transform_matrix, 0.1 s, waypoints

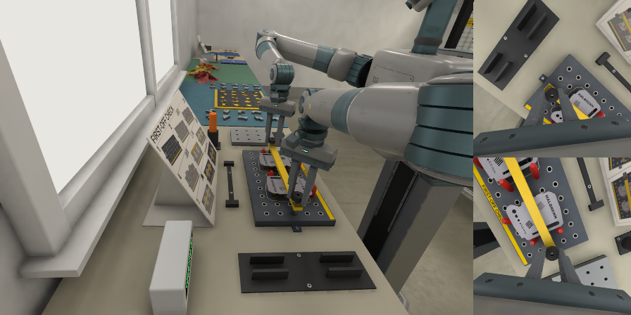R 409 -169 63, 0 0 -100, 85 -53 0, 30. L 409 190 66, 0 0 -100, 76 -65 0, 31. Base. Camera 641 722 485, -9 -87 -49, -100 7 6
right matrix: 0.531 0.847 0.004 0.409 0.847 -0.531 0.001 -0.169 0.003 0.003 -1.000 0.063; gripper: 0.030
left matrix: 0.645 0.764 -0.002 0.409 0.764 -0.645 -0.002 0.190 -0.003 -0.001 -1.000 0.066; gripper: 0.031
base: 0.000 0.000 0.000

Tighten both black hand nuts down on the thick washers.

right matrix: 0.967 0.256 -0.006 0.408 0.256 -0.967 0.002 -0.170 -0.005 -0.004 -1.000 0.064; gripper: 0.000
left matrix: 0.992 0.123 0.003 0.410 0.123 -0.992 -0.003 0.191 0.003 0.003 -1.000 0.066; gripper: 0.000
